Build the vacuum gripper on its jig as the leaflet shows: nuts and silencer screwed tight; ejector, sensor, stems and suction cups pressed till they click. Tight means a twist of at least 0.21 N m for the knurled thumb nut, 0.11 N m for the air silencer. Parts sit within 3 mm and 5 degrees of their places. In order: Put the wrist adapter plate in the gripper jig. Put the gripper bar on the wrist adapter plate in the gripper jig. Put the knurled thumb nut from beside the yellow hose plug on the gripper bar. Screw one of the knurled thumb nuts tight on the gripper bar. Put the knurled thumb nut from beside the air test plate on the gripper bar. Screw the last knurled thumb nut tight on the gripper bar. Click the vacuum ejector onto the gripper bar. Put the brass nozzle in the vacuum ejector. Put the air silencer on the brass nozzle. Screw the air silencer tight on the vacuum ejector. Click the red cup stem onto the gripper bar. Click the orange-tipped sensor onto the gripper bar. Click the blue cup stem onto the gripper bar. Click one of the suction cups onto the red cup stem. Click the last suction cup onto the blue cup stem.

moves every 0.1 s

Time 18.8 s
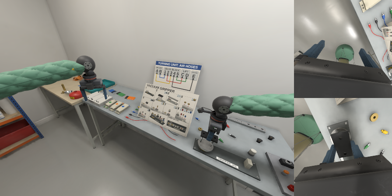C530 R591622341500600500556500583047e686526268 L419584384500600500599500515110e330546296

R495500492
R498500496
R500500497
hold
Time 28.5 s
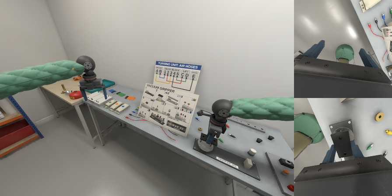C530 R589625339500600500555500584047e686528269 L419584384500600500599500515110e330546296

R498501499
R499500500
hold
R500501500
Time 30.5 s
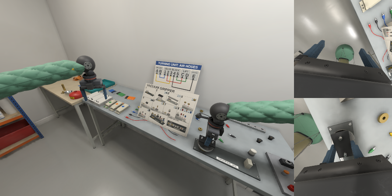C530 R589631339500600500555500584047e686531271 L419584384500600500599500515110e330546296

R501501498
R500502498
R500501498
R501501498
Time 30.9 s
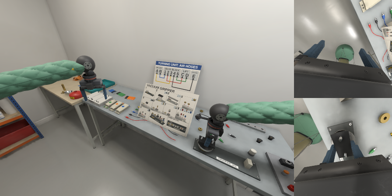C530 R589632339500600500555500584047e686531272 L419584384500600500599500515110e330546296

R501502498
R500502498
R500502498
R500501498
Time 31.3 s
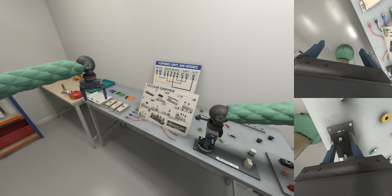C530 R589634339500600500555500584047e686532272 L419584384500600500599500515110e330546296

R501501499
R501501499
R500502498
R500502498
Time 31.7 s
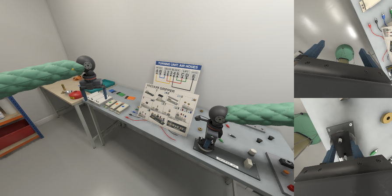C530 R589635339500600500555500584047e686533273 L419584384500600500599500515110e330546296

R500502498
R501501498
R501501498
R500501499
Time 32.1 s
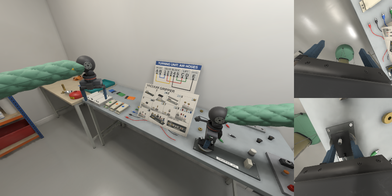C530 R589636339500600500555500584047e686533273 L419584384500600500599500515110e330546296

R500502498
R500503498
R501504498
R501503498
R501502498
hold
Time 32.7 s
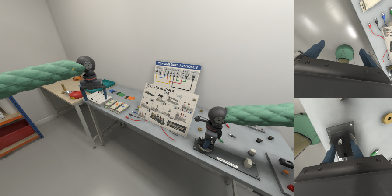C530 R589636340500600500554500584047e686533274 L419584384500600500599500515110e330546296

R501501498
R500498498
hold
hold
hold
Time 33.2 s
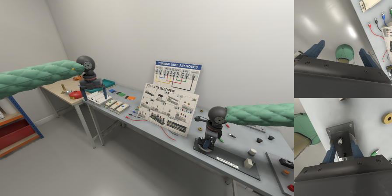C530 R589636339500600500555500584047e686533274 L419584384500600500599500515110e330546296

L499499498
R501498498500500500511
hold
hold
hold
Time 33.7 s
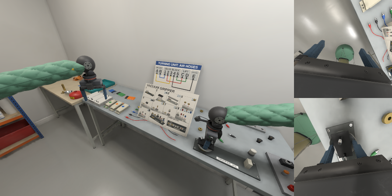C530 R589636339500600500554500584058e686533274 L419584384500600500599500515110e330546296

hold
hold
R500491498
R501483499
R504473500e496478496
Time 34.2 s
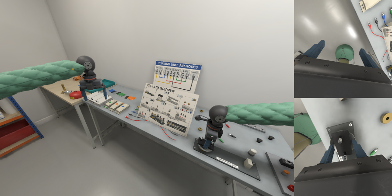C530 R589633339500600500554500584058e686532272 L419584384500600500599500515110e330546295

R510467502500500500492e494467491
R519466506e493461485
R528470509e494468481
R537475513500501500500e496476479
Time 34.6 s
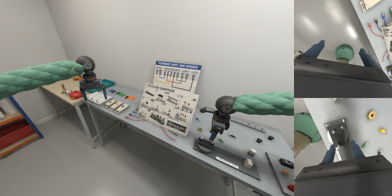C530 R595622342500600500555500584050e684517264 L419584383500600500599500515110e330546295

R544480516500502500500e498482479
R552485519500502499500e498486482
R554492520500502499500e499493489
R557499522500502499500e502500493
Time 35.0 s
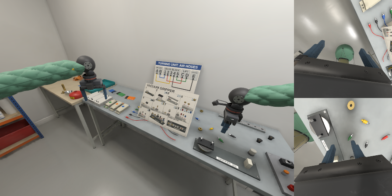C530 R616615350500600500557500582050e682509254 L419584384500600500599500515110e330546296

R560504523500502499500e503505497
R559508522500502499500e504511503
R559511522500503499500e506515505
R558512522501503499500e506518508
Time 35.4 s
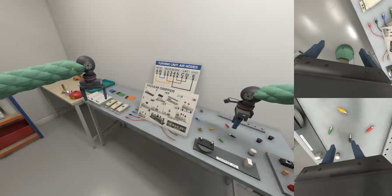C530 R641619360500600499560501580050e683510252 L419584384500600500599500515110e330546296

R559513522501502499500e507522510
R560513522500502500500e508526512
R559513522500503500500
R558514522501503499500
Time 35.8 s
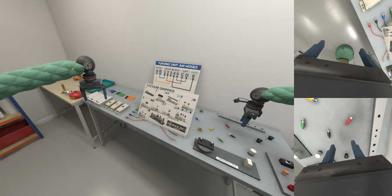C530 R666624369499600500562501578050e685517254 L419584384500600500599500515110e330546296

R558515522501502499500
R553515520500502499500
R547515518
R537514514e506539514
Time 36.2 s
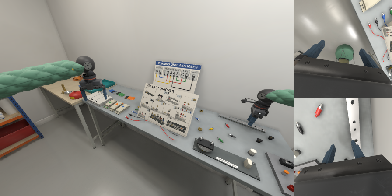C530 R689631378499600500565501576050e688531259 L419584384500600500599500515110e329547295

R527512510501501499500e504532512
R518509506
R512505504
R506503502
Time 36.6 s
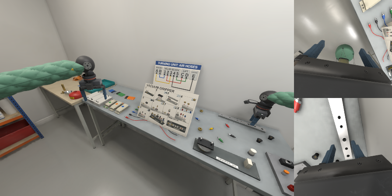C530 R698636381499600500565500576050e689538261 L419584383500600500599500515110e329546295

R504502500
R501500499
hold
hold
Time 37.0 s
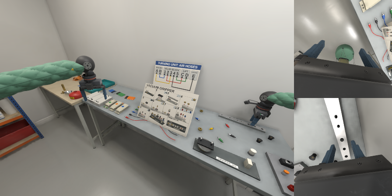C530 R699637382500600500565500576050e689539262 L419584383500600500599500515110e329546295

hold
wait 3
R498503498
R498509498
R498515498
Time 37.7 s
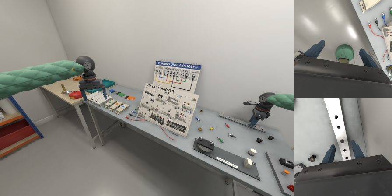C530 R699639382500600500565500576050e690540262 L419584383500600500599500515110e329546295

R499516499
R499513498
R499508498
R499502498
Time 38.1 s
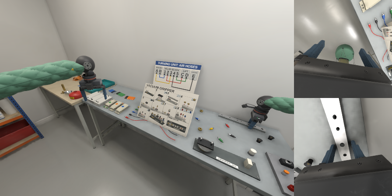C530 R698645382500600500565500576050e690544263 L419584383500600500599500515110e329546295

hold
hold
R499498498500500500460
R499498498500501500460
R499498498500500500460
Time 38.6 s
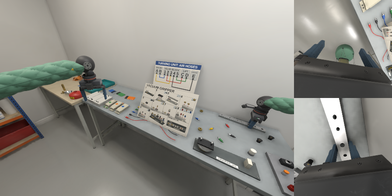C530 R699645382500600500566500575032e690545263 L419584383500600500599500515110e329546295

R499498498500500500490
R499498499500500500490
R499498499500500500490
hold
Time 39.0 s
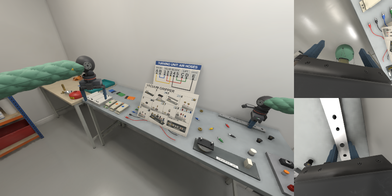C530 R699645382500600500566500575032e690545263 L419584383500600500599500515110e329546295

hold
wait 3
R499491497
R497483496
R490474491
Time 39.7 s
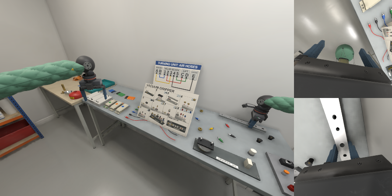C530 R698643381500600499566500575032e690543262 L419584383500600500599500515110e329546295

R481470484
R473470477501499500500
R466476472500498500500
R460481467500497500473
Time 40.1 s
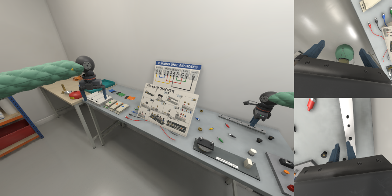C530 R690634375501600500565499576022e687525257 L419584383500600500599500515110e329547295

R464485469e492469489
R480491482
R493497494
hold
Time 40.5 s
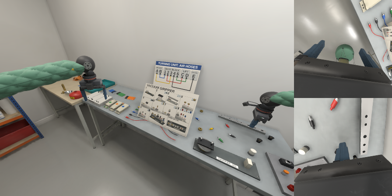C530 R679629366501600501564499577000e685515253 L419584384500600500599500515110e330547296

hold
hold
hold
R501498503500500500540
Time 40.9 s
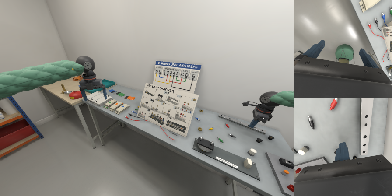C530 R679629366500600500563500577000e684515253 L419584384500600500599500515110e329546295

R504500510500501500540
R508503520500502500540
R511505527500503500540
R512506529500503500520
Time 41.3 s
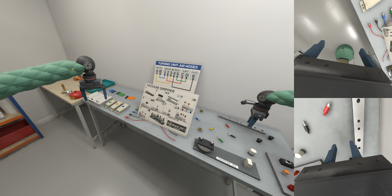C530 R682631374500600500565500576048e687524257 L419584384500600500599500515110e330546296

R512507527500503500500
R509507522
R507507516501502499500
R505504511
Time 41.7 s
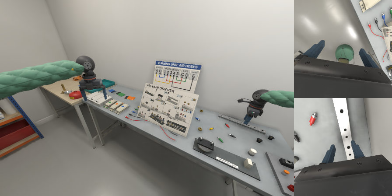C530 R686634383499600500567501574050e689539262 L419584383500600500599500515110e329546295

R503502508e503536509
R502502504500500500500
R500501501
hold
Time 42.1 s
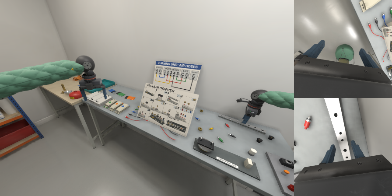C530 R688636387500600500568500573050e690545264 L419584383500600500599500515110e329546295

hold
R499498497
hold
hold
hold
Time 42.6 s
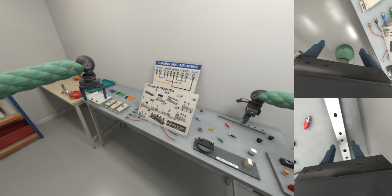C530 R688636387500600500568500573050e690545264 L419584383500600500599500515110e329546295

R498497497
hold
R498497497
hold
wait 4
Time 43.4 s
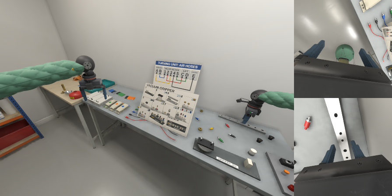C530 R688636387500600500568500573050e690545264 L419584383500600500599500515110e329546295

R498502497
R498508497
R498514497
R499516498
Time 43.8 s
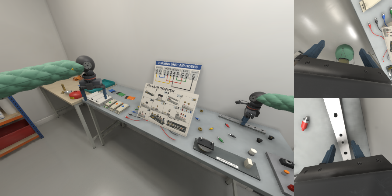C530 R688640387500600500568500573050e690547265 L419584383500600500599500515110e329546295

R499513497
R499509497
hold
R498499497
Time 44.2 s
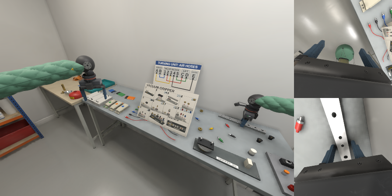C530 R688645387500600500568500573050e690551265 L419584383500600500599500515110e329546295

hold
R499498497500500500460
R499498497500500500460
R499498497500500500460
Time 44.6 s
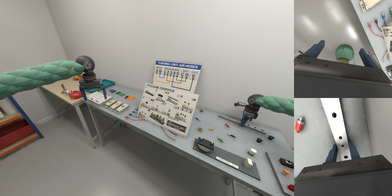C530 R687645387500600500569500573031e690552265 L419584383500600500599500515110e329546295

R499497497501500500465
hold
hold
R499497497500500500500
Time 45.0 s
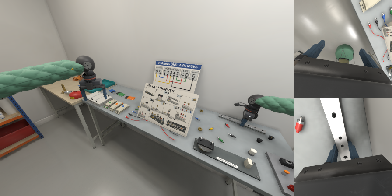C530 R687645387500600500569500573032e690551265 L419584383500600500599500515110e329546295

hold
hold
hold
hold
R499491497
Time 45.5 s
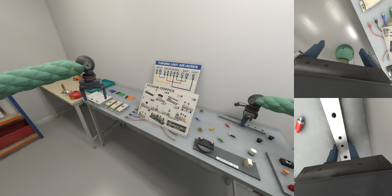C530 R687645387500600500569500573032e690551265 L419584383500600500599500515110e329546295

R497483496
R490475491
R482470484500499500500
R473470477500498500500
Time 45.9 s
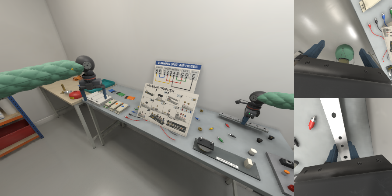C530 R683636383500600500568500573032e689539263 L419584383500600500599500515110e329546295

R466473471500497500500
R460478466500497500500e493461489
R456480464500497501500e492463488
R453483461500496501500e492467487
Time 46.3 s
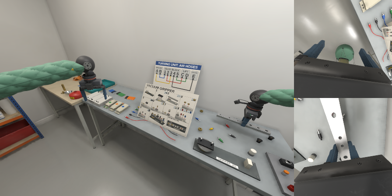C530 R667628370501600500565499576032e685519257 L419584383500600500599500515110e329546295

R451487459500496501500e492472487
R450488457500496500500e491474488
R448489457499496500500e492477489
R448490457499496501500e492481491
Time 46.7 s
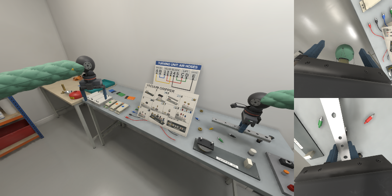C530 R649625355501600500561499579032e681505250 L419584384500600500599500515110e330546295

R449490458500496501500e492482492
R450491458500496501500
R450491459500496500500
R453493461500497500500
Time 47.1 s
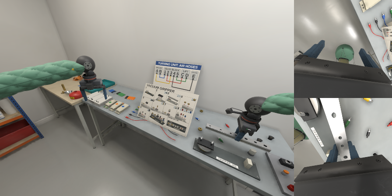C530 R629622339501600501557499582032e677496245 L419584384500600500599500515110e330546296

R458496465499497501500
R468499473499498501500
R476502479 L500499499
R483501485500499500500
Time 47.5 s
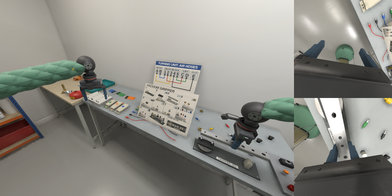C530 R615622328500600500555500584032e676494244 L419584384500600500599500515110e330546296

R487499490
R492499493
R495500495
Re501503507
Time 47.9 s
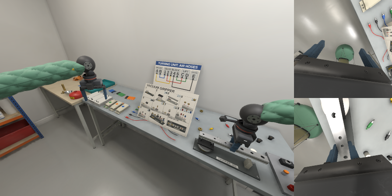C530 R611623325500600500554500584032e676494244 L419584384500600500599500515110e330546296

hold
hold
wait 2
R500498499
R500498500
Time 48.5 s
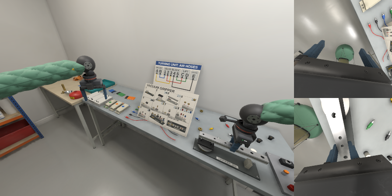C530 R611623325500600500554500584032e676493245 L419584384500600500599500515110e330546296

hold
hold
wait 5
R499499499
R499500500501499500500
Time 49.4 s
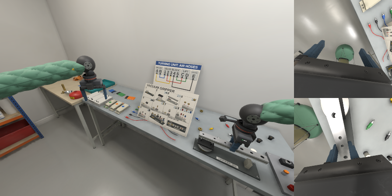C530 R611623325500600500554500584032e676494245 L419584384500600500599500515110e330546296

R499502499
R499503499
R500503499
R499497499
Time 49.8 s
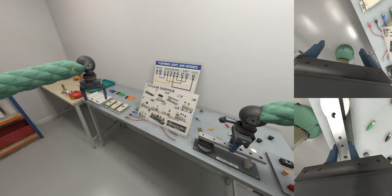C530 R611625325500600501553500585032e676495246 L419584384500600500599500515110e330546296

R499496499
hold
hold
hold
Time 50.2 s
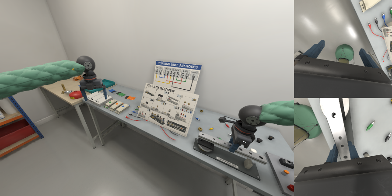C530 R611624325500600500553499585032e676495246 L419584384500600500599500515110e330546296

hold
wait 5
R500496498
R500495498
R499496499
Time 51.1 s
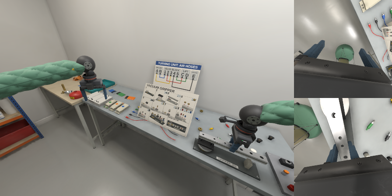C530 R611624325500600500553499585032e676494245 L419584384500600500599500515110e330546296

R498498499
R499501499
R500503499
R500504499
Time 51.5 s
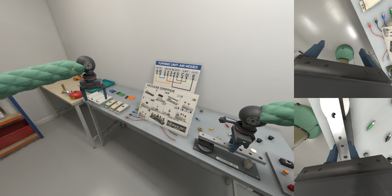C530 R611625325499600501553500585032e677495246 L419584384500600500599500515110e330546296

R499504499
R499504499499501499500
R500505498
R500505498
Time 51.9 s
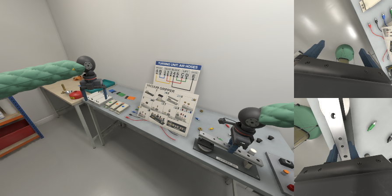C530 R611627325499600501554500584032e677496247 L419584384500600500599500515110e330546296

R499497499500500500500
hold
hold
hold
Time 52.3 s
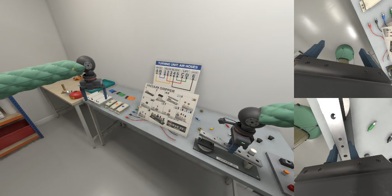C530 R611627325499600501554500584032e677496247 L419584384500600500599500515110e330546296

hold
R500497499
R500497499500500499500
hold
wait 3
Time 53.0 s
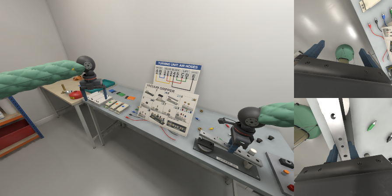C530 R611627325500600500554500584032e677496247 L419584384500600500599500515110e330546296

R500496498
R500494498499500499500
R500493498498500497500
R500492498497500496500
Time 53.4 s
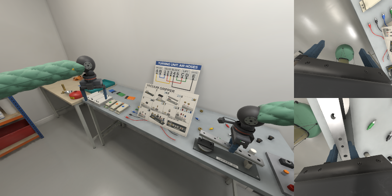C530 R611625325503600498554500584032e677495248 L419584384500600500599500515110e330546296

R499492499497500495500
R500491499497500495500
R500492498497500494500
R500491498497500494500
